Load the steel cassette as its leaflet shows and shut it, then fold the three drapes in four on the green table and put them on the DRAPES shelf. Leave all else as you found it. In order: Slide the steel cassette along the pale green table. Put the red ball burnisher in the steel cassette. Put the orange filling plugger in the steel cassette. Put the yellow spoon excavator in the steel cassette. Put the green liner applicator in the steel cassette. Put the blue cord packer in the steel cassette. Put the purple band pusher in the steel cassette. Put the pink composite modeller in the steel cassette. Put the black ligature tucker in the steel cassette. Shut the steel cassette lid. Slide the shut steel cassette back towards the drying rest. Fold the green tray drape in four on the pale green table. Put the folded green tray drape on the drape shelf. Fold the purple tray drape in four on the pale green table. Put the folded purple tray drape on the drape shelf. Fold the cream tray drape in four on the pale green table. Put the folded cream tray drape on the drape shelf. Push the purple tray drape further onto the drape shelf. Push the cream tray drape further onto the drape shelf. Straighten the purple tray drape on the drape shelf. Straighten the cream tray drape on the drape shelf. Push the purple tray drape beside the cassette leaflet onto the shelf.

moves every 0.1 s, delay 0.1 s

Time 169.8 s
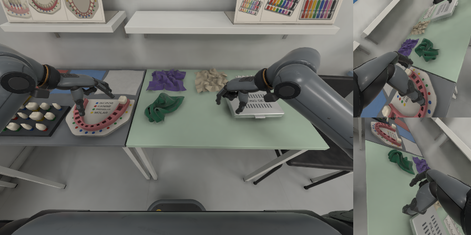C552 R549589336500600501429500570040t516507624i527583625m506544575r487540567e620574256 L425584335500600500442500419096t517512622i529398625m506395625r487460567e375576244 E500552

R483505500504494500500t501508499i499488499 L509506511500506500500t500489500i499511500m500512500
R478507499505492500500t500508499i499493499 L512508514500508500500t500490500i499511500m500512500
R474507499505491500500t500508500i499494500 L514510516500509500500t500489500i499512500m500512500
R472508499506491500500t500509500i500496500 L515510518501510500500t500487500i499511500m500512500
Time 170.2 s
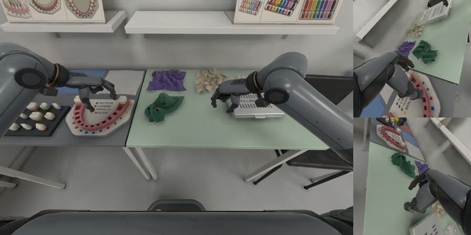C552 R542591336500600505423497564022t517518623i526569625m506544575r487540567e619576259 L428586339500600499435500424069t517497624i527413625m506411625r487460567e376575249 E500552

R471509499506490500500t501501500i500496500 L515510518501510500500t500489500i499511500m500512500
R471509498506490500500t500499500i500499500 L515510518500510500500t500490500i499505500m500505500
R471508498506490501500t500503500 L516510518500510500500t500492500i500504500m500505500
R472508499506490501500t500506499i500495499m500500499r500500499 L516510518501510500500t500499500i500503500
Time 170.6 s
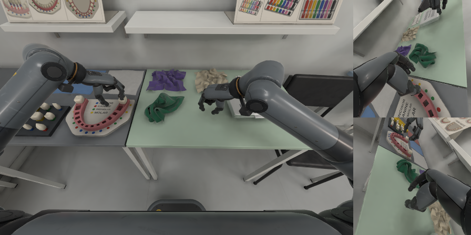C552 R529595336499599514415492551015t517523624i525565625m506544575r487540567e615579264 L435591347500600499424499435042t517484624i526426625m506425625r487460567e378575259 E500552

R472508499506490500500t500501500i500499500m500500499r500500499 L516510518501511500500i500501500m500501500
R472509499506490500500t500501500i500501500m500500501r500499500 L515510518501510499500t500500499i500501500m500501500
R471509499506490501500t500501500m500500501r500500501 L515510518501510499500t500492499i500503499m500504499r500500499
R472508499506491501500 L515510518500510500500t500497500i500500499m500501500r500499500
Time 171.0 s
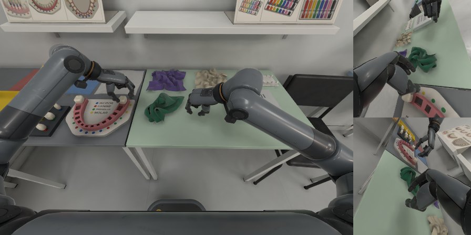C552 R516598336497597522408488537011t517526623i525564625m506544574r487540566e610583270 L442595355500600500415500448038t517482624i526428625m506426625r487460567e383577270 E500552

R472508499506490500500t500501500 L515510518500510500500i500499500
R472509499506490500500 L515510518501510500500r500500501
R472509498506490500500 L515510518501510500500
R472508498506490501500 L515510517501510500500
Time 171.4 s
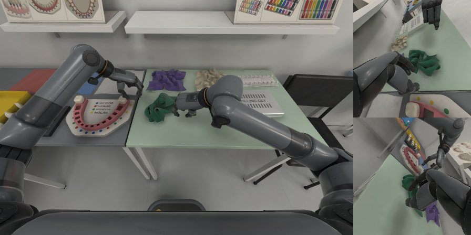C552 R504602336493595530403486522011t517527623i525566625m506544575r487540567e604587276 L448600363500600500408500461034t517479624i526428625m506428625r487459567e390579280 E500552

R472509499506490501500 L516511517500510500500
R472511500506491500500 L516513516500509500500
R475514501505492500500 L516516514501507500500
R479519501504494501500 L515518511501505500500
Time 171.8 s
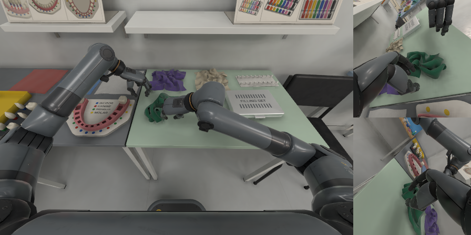C552 R491606336488592537401485506011t517527623i525566625m506544575r487540567e597591281 L455605371500600499403500476035t517479624i526428625m506428625r487460567e398579289 E500552

R485524502502496501500 L514520508
R490524503501498500500 L512519506
R494521504 L510517504
R496517503 L507513502
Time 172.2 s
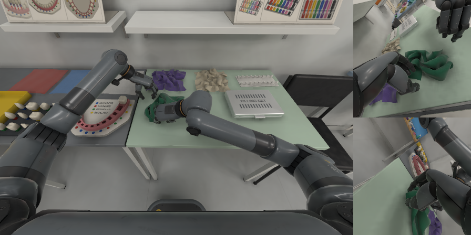C552 R484616338485591539401485499011t517527623i525566625m506544575r487540567e592594282 L461614375500600500402500480035t517479624i526428625m506428625r487460567e404581293 E500552

R498512502 L505510502
R499507500 L503506501
hold
R500500500
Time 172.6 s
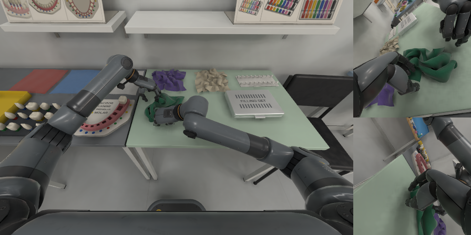C552 R483621339485591539401484499011t517527623i525566625m506544575r487540567e591596281 L463618376500600500402500480035t517479624i526428625m506428625r487460567e406583293 E500552

hold
hold
R499500502 L501501500500501500500
R499500505 L502503500
R498500508 L503505501
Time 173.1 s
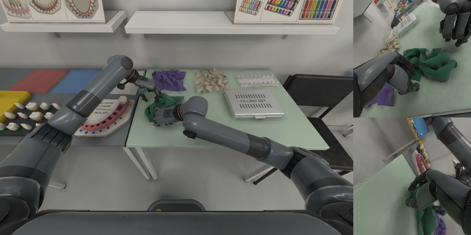C552 R482621339485591540401484499011t517527623i525566625m506544575r487540567e591596281 L463619376500600500402500480035t517479624i526428625m506428625r487460567e407583293 E500552

R497501511 L504507501
R497502513 L505508500
R497501513 L504509500
R497500511501500500500 L503508500
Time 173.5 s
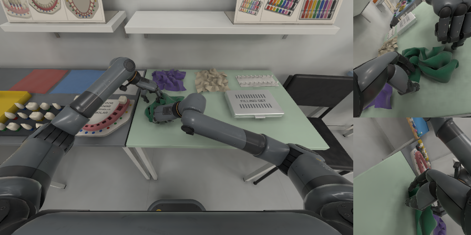C552 R481622343485591539401485499011t517527623i525566625m506544575r487540567e589595283 L465621376500600500402500481035t517479624i526428625m506428625r487460567e408584293 E500552

R498501508 L501506500
R499500505 L500503500
L500501500
R500500500
